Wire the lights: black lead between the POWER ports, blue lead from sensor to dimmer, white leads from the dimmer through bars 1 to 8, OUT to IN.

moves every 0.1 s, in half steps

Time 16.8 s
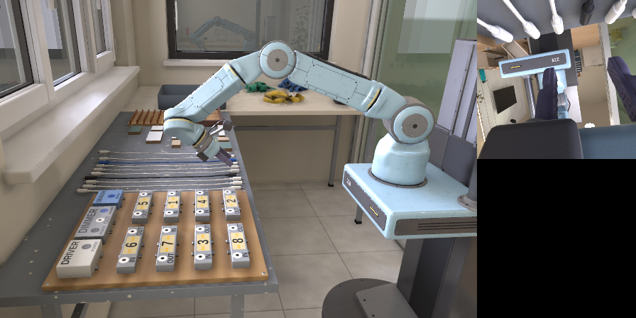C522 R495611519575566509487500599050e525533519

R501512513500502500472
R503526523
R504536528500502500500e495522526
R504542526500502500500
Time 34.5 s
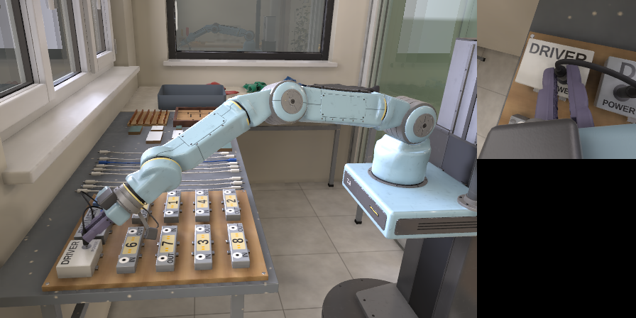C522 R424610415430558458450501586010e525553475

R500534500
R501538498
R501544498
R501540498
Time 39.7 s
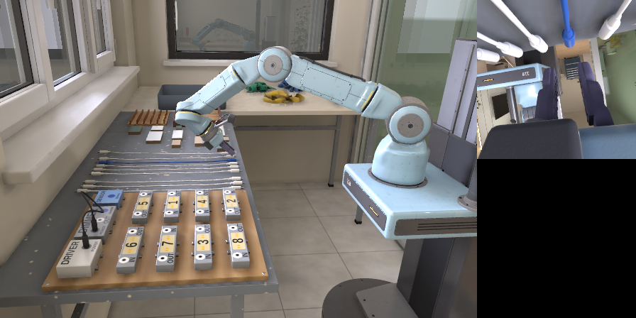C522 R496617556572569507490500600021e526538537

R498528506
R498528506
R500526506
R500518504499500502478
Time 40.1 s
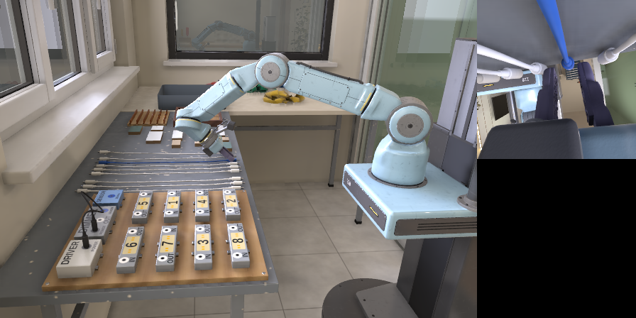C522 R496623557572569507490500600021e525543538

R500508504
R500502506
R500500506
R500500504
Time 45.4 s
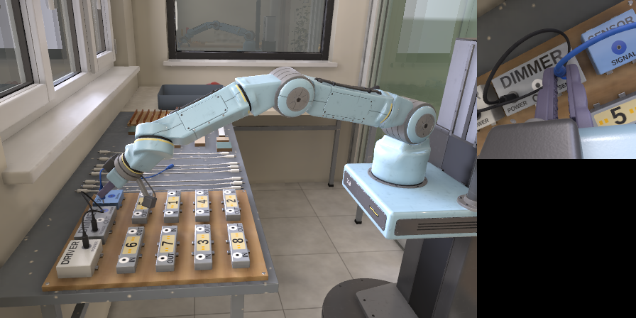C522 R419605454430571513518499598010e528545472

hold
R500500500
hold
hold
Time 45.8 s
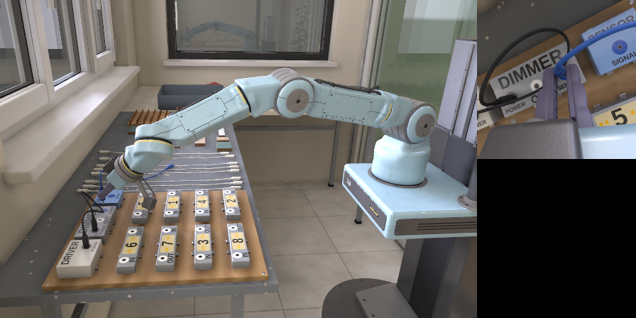C522 R419606454431571513518499598010e528546472

hold
R504506502499498502500
R506514502
R504516502
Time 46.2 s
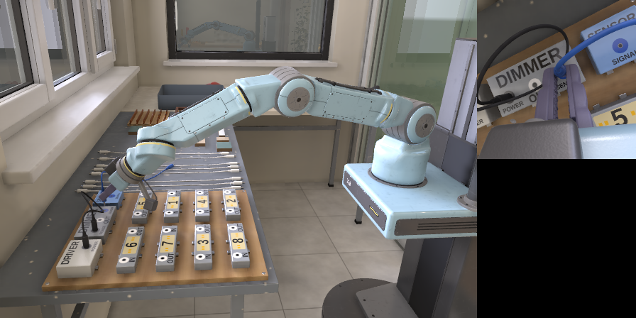C522 R419607454430570512517500599010e528545472

R500516500
R495510496
R490504492
R487502490
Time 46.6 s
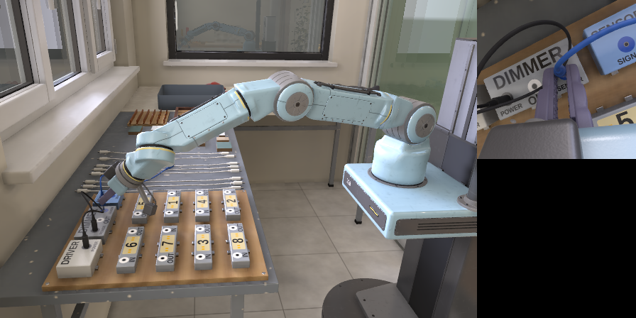C522 R419609453430570512517500599010e528548471

R486500492
R495500496
R504500502
R510496507
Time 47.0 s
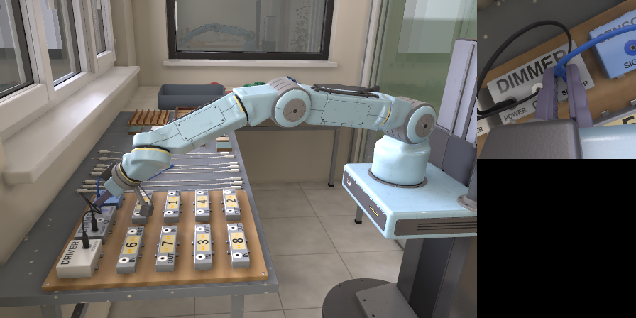C522 R417610452430570512517500599010e527551472

R511498509
R508506506
R503512503
R500518500
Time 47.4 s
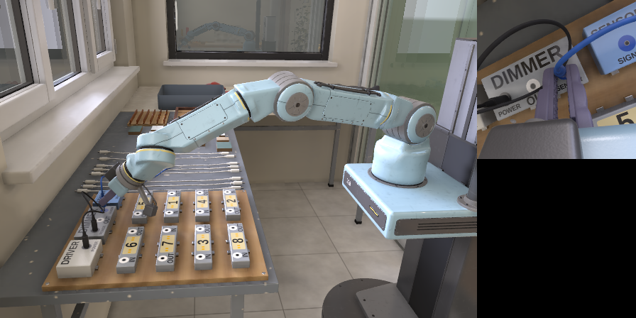C522 R419610454430570512517500599010e528548471

R500522500
R500528500
R500528500
R500536500
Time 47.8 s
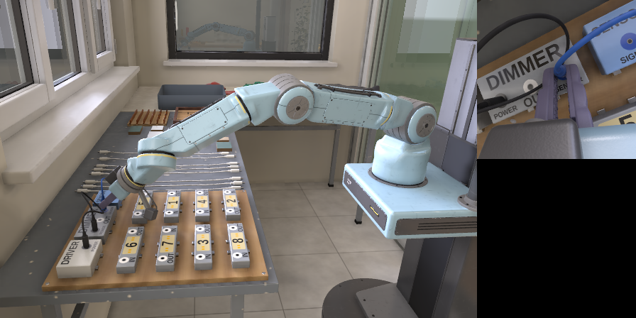C522 R419612454429569512517500599010e528549470

R500540500
R500536500
R502532501
R502518501
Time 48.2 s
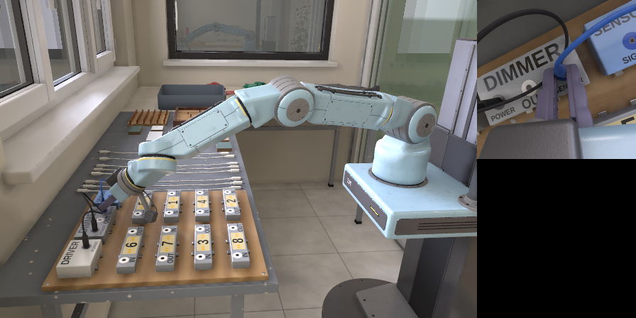C522 R419613454428568512517500599010e528550470

R502506501
R502502501
hold
hold
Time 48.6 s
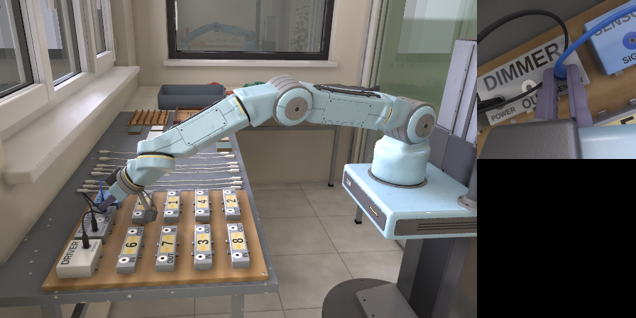C522 R419613454429570512517500599010e528550471

R503502499500500500511
hold
R501502498
hold
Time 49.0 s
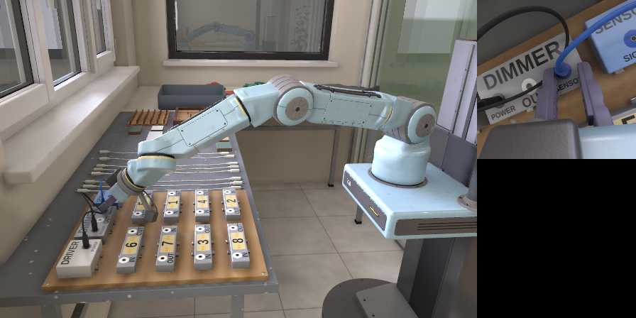C522 R419614453429570512517500599021e528550470

R500500500
R499498497
R502488494
R509472495
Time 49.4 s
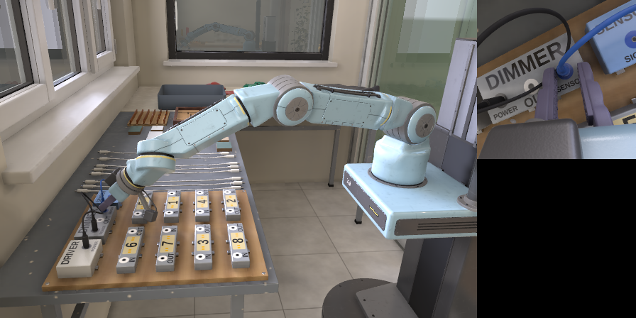C522 R419613453430570512517500599021e528549470

R515446495499500497500
R519422497499498497500
R519418510499492493508
R521432528499482482500
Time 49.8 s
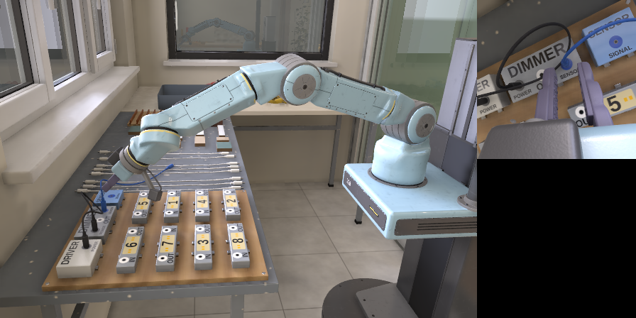C522 R422600452430571511515500599021e531535473

R519460547499474471500
R522486557500468465500
R524500562501464461500
R524504567502460460500e472520597
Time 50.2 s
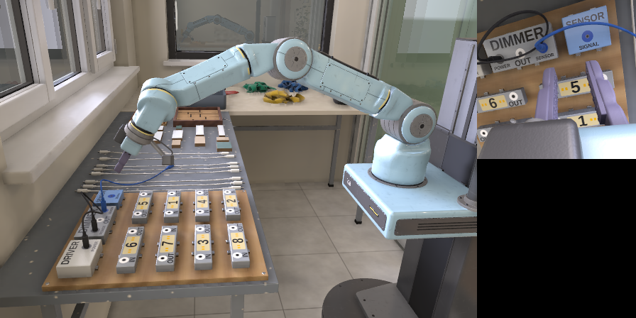C522 R428593464450587497491499600029e528529492

R525504569504460460500e470536581
R522504572509464463500e475548548
R522504566513466464500e478560517
R526506567513464464500e481564499
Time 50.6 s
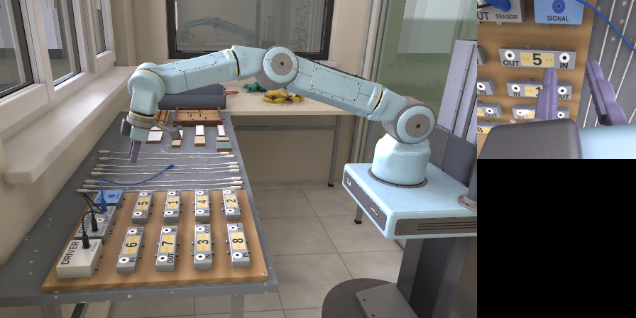C522 R433593479478597492463499593029e523538503

R542504574517460464500e487542499
R558502583523456462500
R560502590527456462500
R551506591531456463500
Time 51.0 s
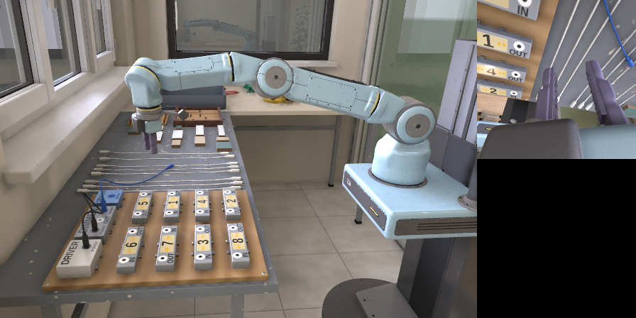C522 R443593497506600505436500577029e521544505

R541512589536454465500
R531516591539454469500
R516522591540454471500
R502526592543454475500
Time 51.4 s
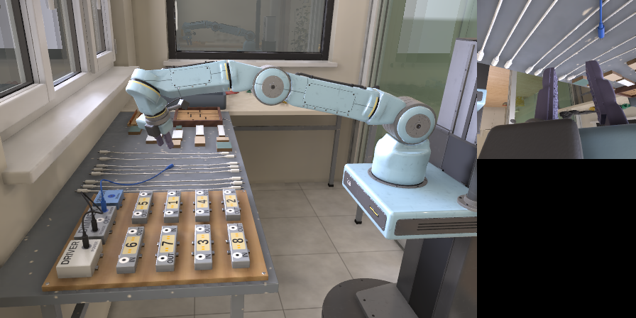C522 R450597517522590537414500551029e520549505

R489526589543454479500
R485524587544456484500
R493528578541460489500
R504528562535466495500
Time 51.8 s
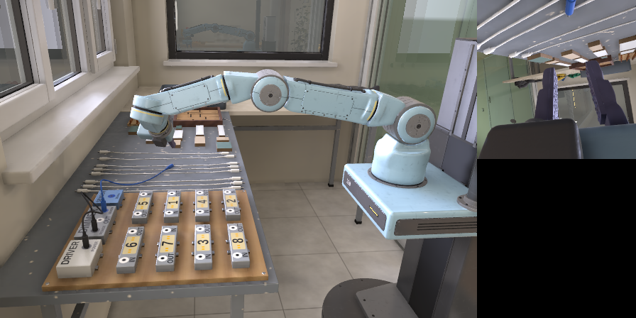C522 R448603535515571569402500522029e520549504

R507538544525474497500
R504558528516484498500
R501558513507492499500
R500542504
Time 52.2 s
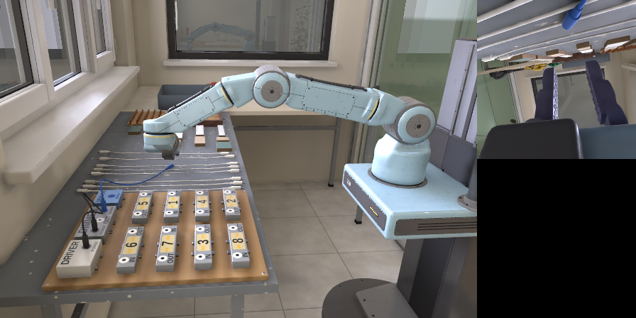C522 R449613542507561579400500509029e520549504

R499522502
hold
R500502500
hold
hold
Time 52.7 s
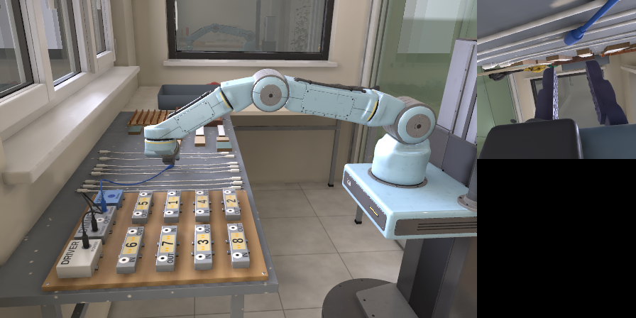C522 R449616542507561579400500508029e519551504

R497508501500498500500
R496518500497496501500
R495526502496496500500
R494528504496496500500
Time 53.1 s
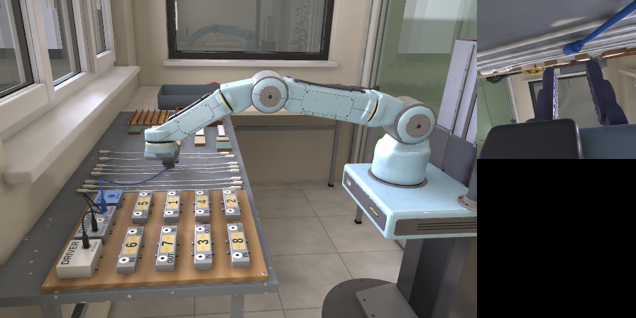C522 R448619543505563578400500506029e519552505

R492528503
R495520502499500502471
R493510501
R491502501500500500500
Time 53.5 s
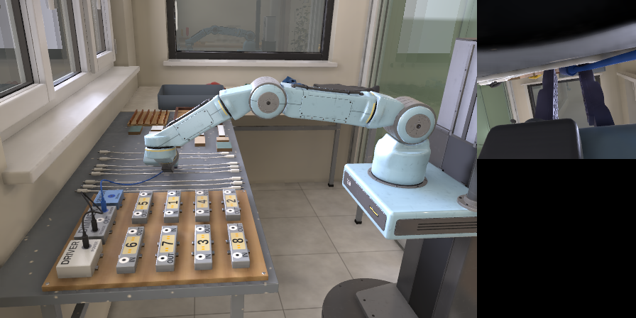C522 R447624543504563577400499505016e518557506

R489502500
R491500501
R493500501
hold
